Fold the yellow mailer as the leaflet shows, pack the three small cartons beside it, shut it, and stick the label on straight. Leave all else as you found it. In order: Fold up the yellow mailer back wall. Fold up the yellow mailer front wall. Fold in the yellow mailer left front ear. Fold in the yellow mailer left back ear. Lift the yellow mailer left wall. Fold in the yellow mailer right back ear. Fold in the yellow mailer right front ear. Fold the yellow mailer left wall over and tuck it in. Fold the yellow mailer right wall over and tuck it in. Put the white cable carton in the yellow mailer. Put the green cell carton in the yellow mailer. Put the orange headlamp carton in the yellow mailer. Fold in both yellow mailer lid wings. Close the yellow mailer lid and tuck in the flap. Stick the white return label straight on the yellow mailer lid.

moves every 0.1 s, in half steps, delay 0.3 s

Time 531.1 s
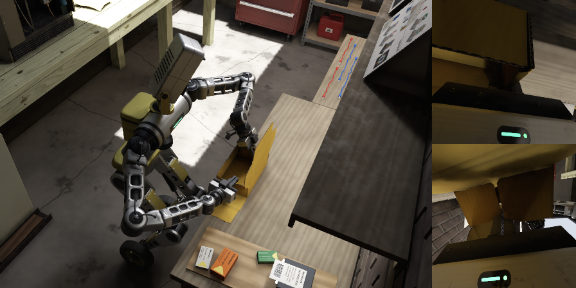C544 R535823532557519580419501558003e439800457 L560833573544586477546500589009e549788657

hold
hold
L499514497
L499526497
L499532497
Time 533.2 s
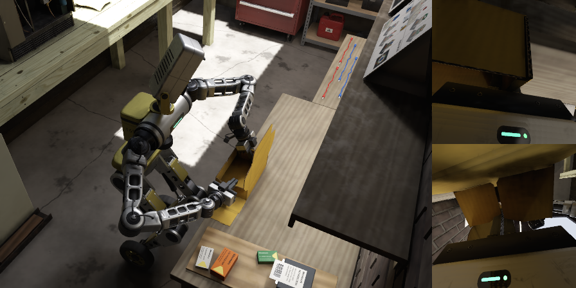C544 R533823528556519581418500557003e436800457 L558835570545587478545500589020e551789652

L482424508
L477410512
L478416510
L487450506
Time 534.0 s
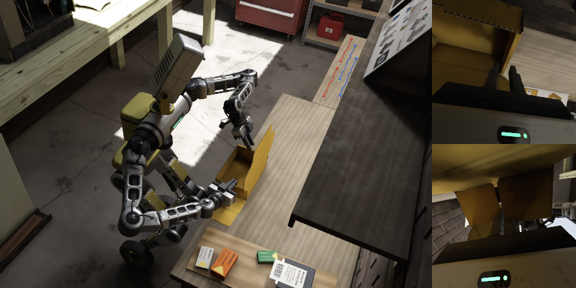C544 R533823528556519581418500557003e436800457 L553814571545586477545500589022e551779651

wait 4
L494504478509500519511
L487508460519500539522
L482510455522502545500
L485518463521502543500
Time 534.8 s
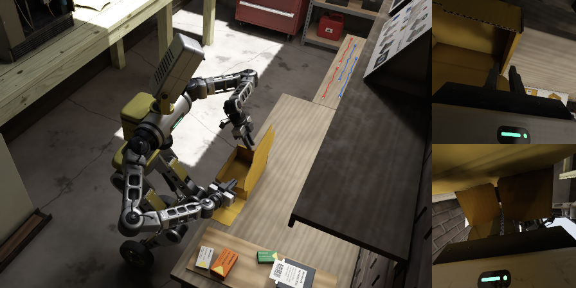C544 R533823528556519580418501557003e436800457 L552815569540590480544500590032e552779648

L490542473515500530500
L495566485509500517500
L499576495506500510500
L501576498505500507500
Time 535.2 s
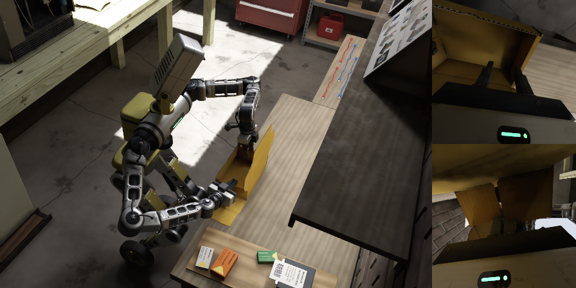C544 R533823528556519581418500557003e436800457 L549820561511599495545500589044e554780634

R504504505 L501556498
R507498511 L500534500499500502500
R508480514 L502524501
R500462507499500502495e503472495 L502520501
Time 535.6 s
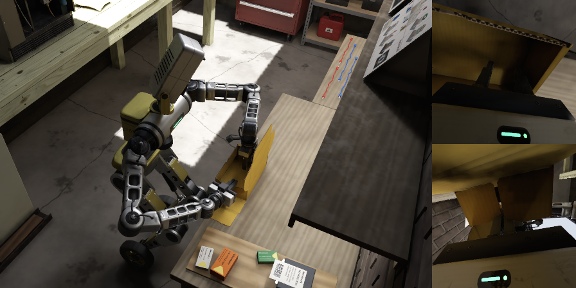C544 R533823528556519580418500557003e437800457 L549835560505600498545500589044e554788633

R470462468491502507500e459450490 L500518500
R439474427484504511500e415440492
R425480407480504514500
R428482414482504515500
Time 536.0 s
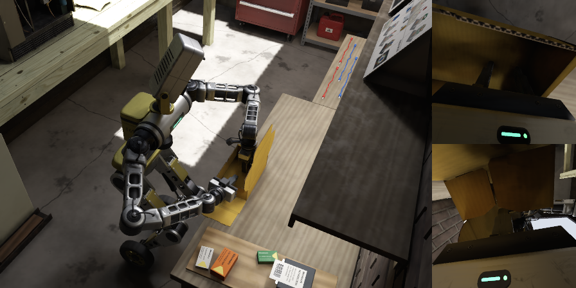C544 R531817527556523579418500558000e434794456 L549838560505600497545500589044e554789633

R455490446489502510500
R485498482
hold
hold
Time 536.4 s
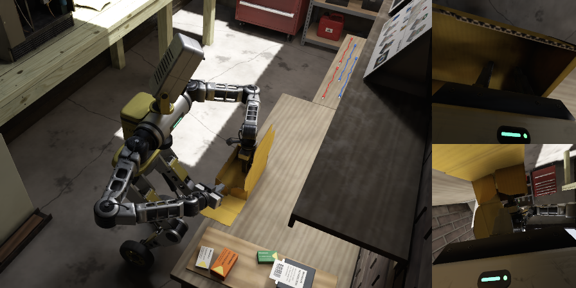C544 R517813510556537574421500561000e416786457 L549838560505600497545500589044e554789633

R503500499
hold
R497506494490490494500
R484516484473474482500
R476522477463462476500
R475524476459458476500
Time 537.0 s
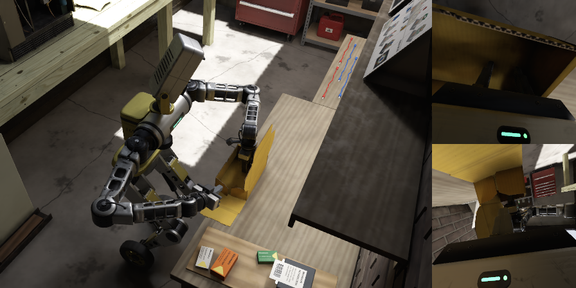C544 R517813510555538574420501559000e416786457 L549838560505600497545500589044e554789633

R476524477458458473500
R475524476458458473500
R475526476459458476500
R476524474459458476500
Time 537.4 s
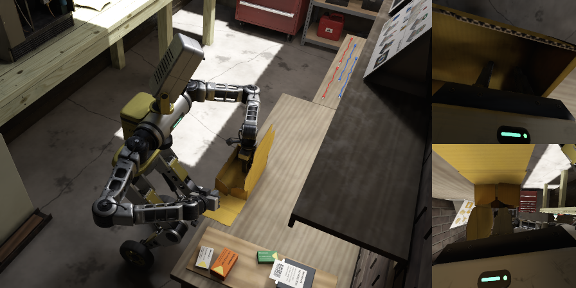C544 R511817505542550576409530530000e417786457 L549838560505600498545500589044e554789633

R475524476460458474500
R475524476460458474500
R476524477460458474500
R477524475460458474500
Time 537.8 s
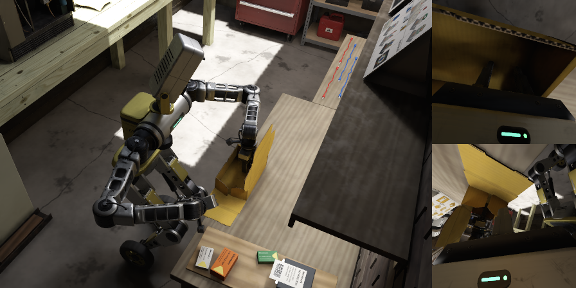C544 R505823500530567568415551488000e417786457 L549838560505600498545500589044e554789633

R475524476459458476500
R475524476459460476500
R482534480467470481500
R492552490484486491500
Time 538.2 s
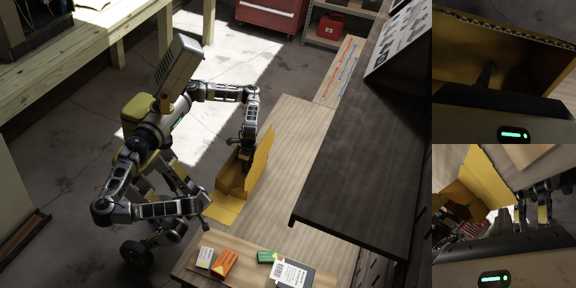C544 R500828494525580554438556446000e414785458 L549838560505600498545500589044e554789633

R499566497
R502568501
R507550511502500501500
R516522528
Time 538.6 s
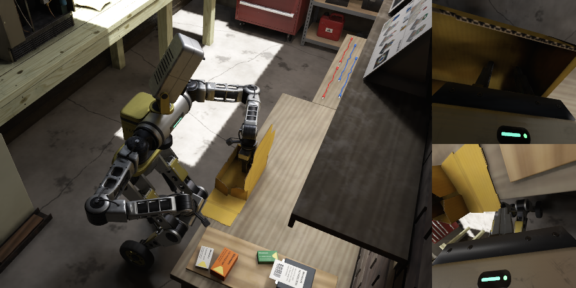C544 R496835491526587542455550426000e411785459 L549838560505600497545500589044e554789633

R517488533
R513456521
R508440514
R513436521
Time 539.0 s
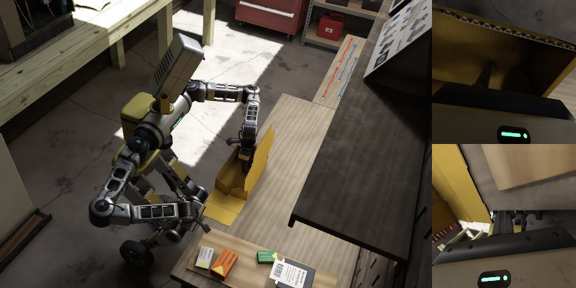C544 R498845495526587543455550426000e415787458 L549838560505600498545500589044e554789633

R516442528494500503500e532486493 Le500508500
R519448532483500509500
R519460532471500518500
R516474528460500525500
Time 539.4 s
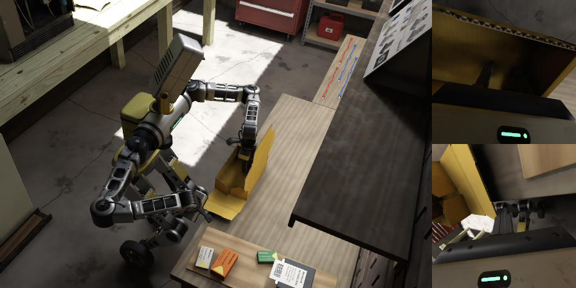C544 R500833499525587542455549425000e418785457 L549838560505600498545500589044e554789633

R516486528455500529500
R519494532455500529500
R521506535
R522518538509500493500
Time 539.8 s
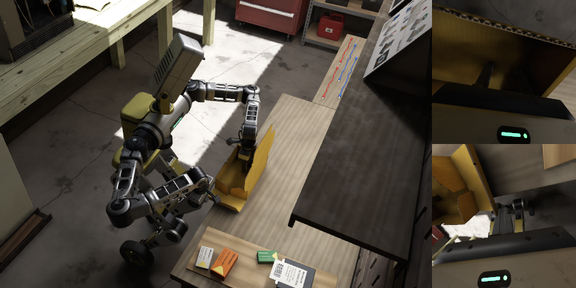C544 R503825505512597519450522416000e441781456 L549838560505600498545500589044e554789633

R522532538536500477500e459528487
R520540537546500473500
R508526514547506472500
R487498474548516470500
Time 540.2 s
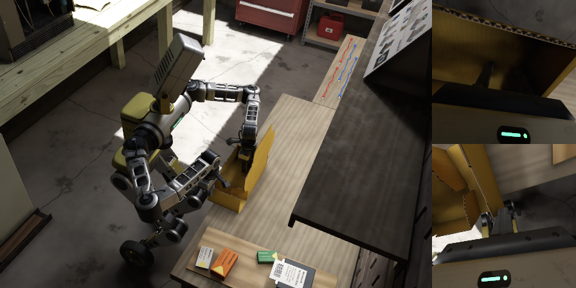C544 R507827513507599512449514415000e449782457 L549838560505600498545500589044e554789633

R472490444547522467500
R467508434543526467500
R477540449533528471500
R496572484521524480500
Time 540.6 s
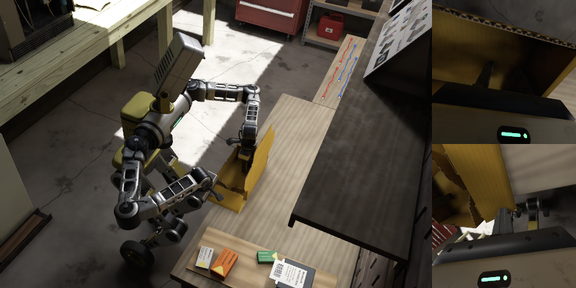C544 R507830512531584544451554431000e421786456 L549838560505600498545500589044e554789633

R515566522512516488500
R528528558
R531486562501498498500
R521452535500490500500
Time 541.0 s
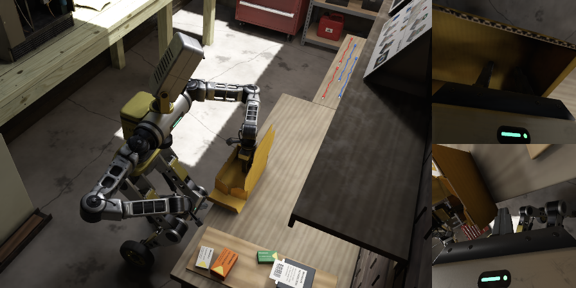C544 R503840506554566552453575454000e407785460 L549838560505600497545500589044e554789633

R521440519503480499500
R533444519504470498500
R543452521509468493500
R549464524513474489500
